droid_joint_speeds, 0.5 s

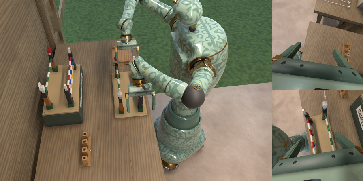R joints 125 33 -110 113 -74 58 -36, 416 -20 267, 1 51 -86, 100 -1 1, 110. L joints 139 56 -121 120 149 -140 17, 397 367 293, 1 50 -87, 100 -1 0, 110. Torso joints 349. Base. Camera 517 1054 1188, -9 -67 -74, -99 14 0

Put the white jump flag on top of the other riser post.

[0.28, 0.78, -0.13, 0.50, -0.02, 0.30, -0.32, 0.00, 0.01, 0.00, 0.00, 0.00, 0.01, 0.00, 0.00, 0.00, -0.001, 0.000, 0.000, 0.000]
